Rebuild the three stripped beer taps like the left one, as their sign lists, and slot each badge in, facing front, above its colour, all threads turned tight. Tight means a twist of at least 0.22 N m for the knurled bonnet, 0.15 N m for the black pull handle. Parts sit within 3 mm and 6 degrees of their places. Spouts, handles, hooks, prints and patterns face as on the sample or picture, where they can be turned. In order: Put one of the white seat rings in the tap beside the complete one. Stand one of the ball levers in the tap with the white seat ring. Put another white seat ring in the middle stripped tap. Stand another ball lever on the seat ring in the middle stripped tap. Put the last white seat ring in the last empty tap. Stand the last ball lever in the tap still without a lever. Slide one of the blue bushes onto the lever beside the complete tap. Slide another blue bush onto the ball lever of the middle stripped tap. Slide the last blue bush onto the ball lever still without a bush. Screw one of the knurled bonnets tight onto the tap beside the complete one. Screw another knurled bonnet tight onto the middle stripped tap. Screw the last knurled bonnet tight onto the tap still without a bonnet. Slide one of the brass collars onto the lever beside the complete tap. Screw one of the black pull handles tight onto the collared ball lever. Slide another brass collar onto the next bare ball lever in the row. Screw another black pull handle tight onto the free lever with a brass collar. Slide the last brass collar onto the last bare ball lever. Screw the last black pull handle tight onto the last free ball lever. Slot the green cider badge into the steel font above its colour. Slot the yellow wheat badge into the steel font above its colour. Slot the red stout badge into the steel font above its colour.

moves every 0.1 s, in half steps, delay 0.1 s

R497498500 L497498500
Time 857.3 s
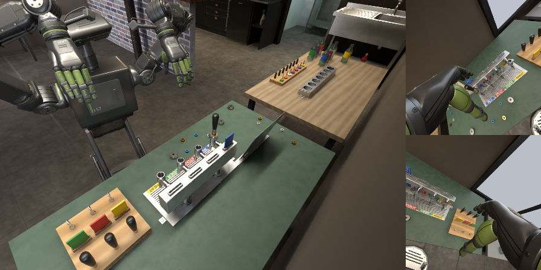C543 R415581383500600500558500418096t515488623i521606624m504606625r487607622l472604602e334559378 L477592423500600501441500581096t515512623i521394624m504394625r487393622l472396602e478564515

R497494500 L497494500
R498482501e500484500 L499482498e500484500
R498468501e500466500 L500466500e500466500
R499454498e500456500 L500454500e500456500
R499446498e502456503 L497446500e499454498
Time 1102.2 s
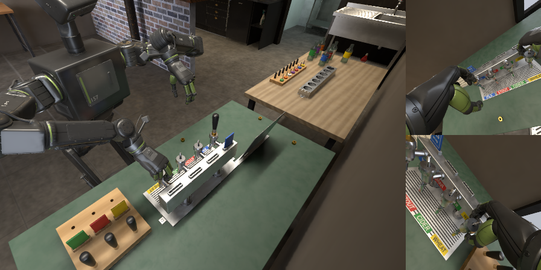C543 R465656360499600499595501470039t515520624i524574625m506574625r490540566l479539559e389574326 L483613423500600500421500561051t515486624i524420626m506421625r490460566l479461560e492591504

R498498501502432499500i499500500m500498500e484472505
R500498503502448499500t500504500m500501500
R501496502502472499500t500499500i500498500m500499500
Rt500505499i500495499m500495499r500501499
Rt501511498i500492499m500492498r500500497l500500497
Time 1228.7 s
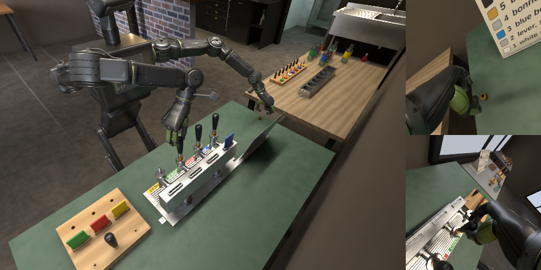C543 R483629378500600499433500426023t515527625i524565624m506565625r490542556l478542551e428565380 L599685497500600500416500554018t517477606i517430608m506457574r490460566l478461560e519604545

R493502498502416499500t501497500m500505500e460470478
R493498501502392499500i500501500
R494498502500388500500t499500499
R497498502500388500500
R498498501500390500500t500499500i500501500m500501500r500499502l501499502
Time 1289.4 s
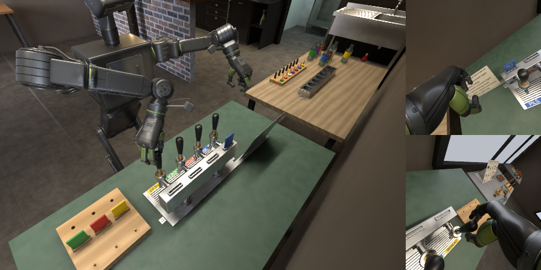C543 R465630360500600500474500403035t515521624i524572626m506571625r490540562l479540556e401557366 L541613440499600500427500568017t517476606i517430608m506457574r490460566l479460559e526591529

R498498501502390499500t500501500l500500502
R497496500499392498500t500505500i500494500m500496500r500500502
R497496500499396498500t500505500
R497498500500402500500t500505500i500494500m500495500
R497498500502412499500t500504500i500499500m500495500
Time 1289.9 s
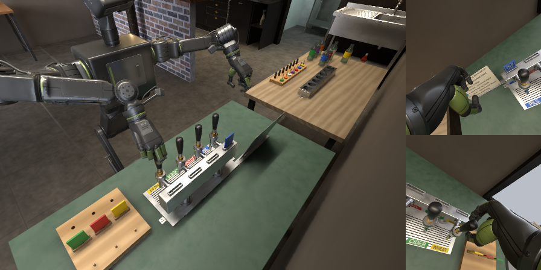C543 R465630360500600500569500428028t515525624i524568626m506569625r491540566l479539560e376564356 L541613440499600500427499568017t517476606i517430608m506457574r490460566l479460559e526591529

R497498500502420499500t500504500m500498500e459532489
R498498501502434499500t500504500m500501500
R498496501500462497500t500501500i500497499m500499500
Rt500506498i499494498m500495498r500500499l500500499
Rt501512497i499491498m500492498r500500497l500500497
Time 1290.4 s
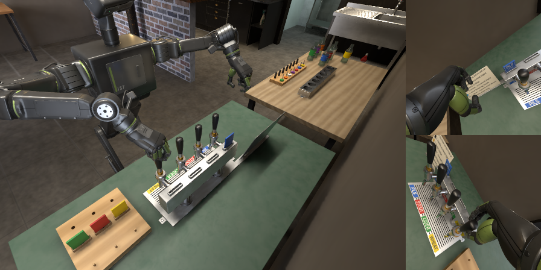C543 R465630360500600500599500484024t515528625i524568626m506567625r490540566l479539560e365572354 L541613440499600500427499568017t517476606i517430608m506457574r490460566l479460559e526591529

Rl501500497
R497498502500510500500r500500497
R497498502501538502500t500511497r500500497l501501498
R497500502501564502500t501512496i499493498l500500498e523492500
R496500501500578500500t502514496i499492498m499493497r500500497l500500498
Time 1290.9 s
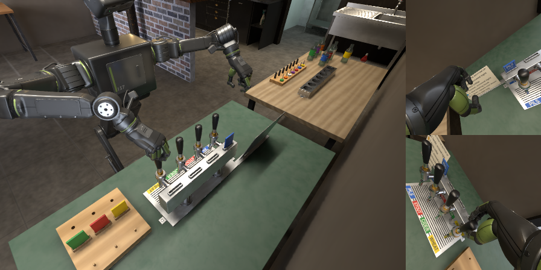C543 R465630360500600500596500473021t515529624i524566626m507565626r491540562l479540556e366571354 L541613440499600500427499568017t517476606i517430608m506457574r490460566l479460559e526591529

R496500501500590500500t502515495m499492496l500500498
R497500500500600503500t502516495i498491497r499500497l500501498
R497500500500606503500t501511497i498493498m500494498l500501498
R497500500500610500500r500501498l500501498
R496500498500612500500i499494499m500495499
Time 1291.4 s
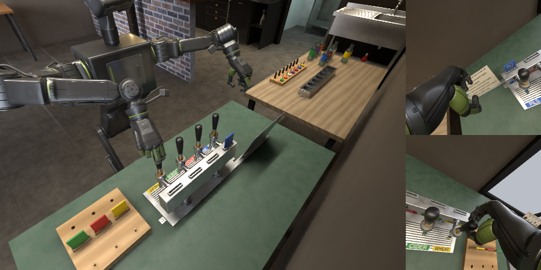C543 R465630360500600500542500409021t515529624i524565625m506565625r490540558l479541553e383565357 L541613440499600500427499568017t517476606i517430608m506457574r490460566l479460559e526591529

R496500498501610502500m500495498r500501499l500501499
R494500499501610502500t502515496i499493498m500494498r499501499e589490542
R494500499500610500500t501511497i499495498m500496498r500501499e580488547
R494500499498610501500t500503500i500499500m500499500r501500500e571494546
R496500498500590500500t500499500i500502500m500502500l500499500
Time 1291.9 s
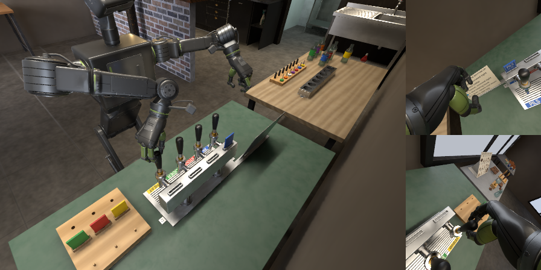C543 R465630361500600500442500418021t515528624i524565625m506564625r490541556l478542551e408562367 L541613440499600500427499568017t517476606i517430608m506457574r490460566l479460559e526591529

R496500498500508500500t500497500i500504500m500504500r500499501e509494508
R493500498500428500500t501495500i500506500m500505500l500499501e468478492
R493498501500394500500t500495499m500505500r499499504l501498503
R494498502502388499500t500496499l501499505
R498496501500390497500t500499500r500500506
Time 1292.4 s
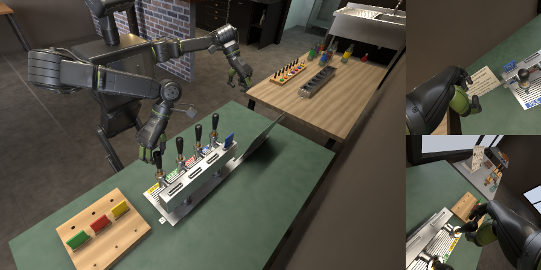C543 R465630360499600500450500413033t515523624i524571625m506570625r491540558l478540553e406559368 L541613440499600500427499568017t517476606i517430608m506457574r490460566l479460559e526591529

R500496500499390498500l500500502
R498496501499390498500i499500500r500501503l500500502
R497498500500392500500t500505500i499495500m500496500r500500503l500499503
R497498500500394500500
R496498501500398497500t500504500i500495500m500496500
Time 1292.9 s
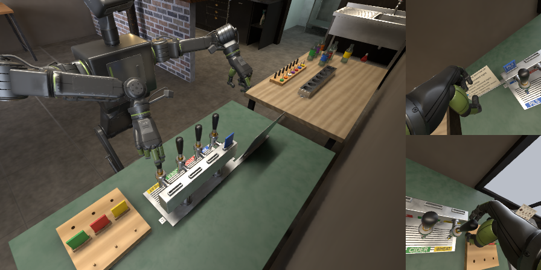C543 R465630360499600500550500413033t515523624i524570626m506570625r490540565l479539558e382562358 L541613440499600500427499568017t517476606i517430608m506457574r490460566l479460559e526591529

R497496500500410497500t500504500i500499499m500496500e435536485
R497496500502420499500i500499499m500501500
R498496501502434499500t500504500i500499500
R498498501500488500500t500504500i500501500
R497500500500544500500t500499500
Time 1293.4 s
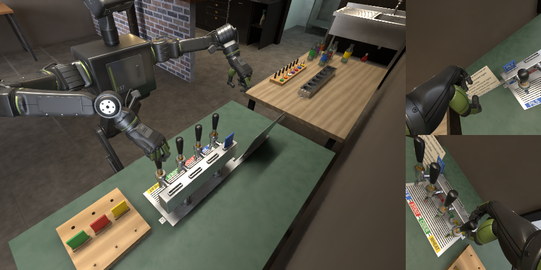C543 R465630360500600500597500476025t515529624i524568625m506568625r490540566l479539559e366571354 L541613440499600500427499568017t517476606i517430608m506457574r490460566l479460559e526591529

R498500501500572500500t500505498i500497499m500497499r500500499l500501500
R498500501500588500500t501511496i499492498m500494498r500500497l501501498
R498500501500598500500t502516495i499491498m500492497
R499498498500604500500m500493498r500500497l501500497
R499498498500608500500r500500497
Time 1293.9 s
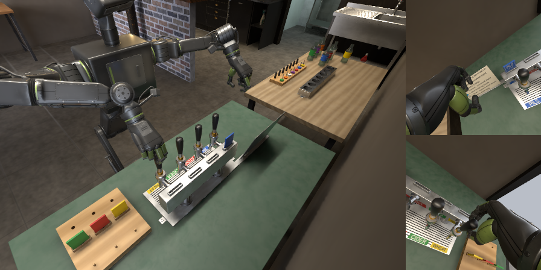C543 R465630361500600501562500422021t515531623i524568625m506567624r491540564l479539558e377564357 L541613440499600500427500568017t517476606i517430608m506457574r490460566l479460559e526591529

R499498498500612500500l500500498e604476535
R498500497501612502500r500500497l500500498
R496500495501612502500l500500498
R495500497501612502500t502513497i499495499m500496499
R495500497501612502500t501505499i500499500m500499500r500500501l500500501e574506539
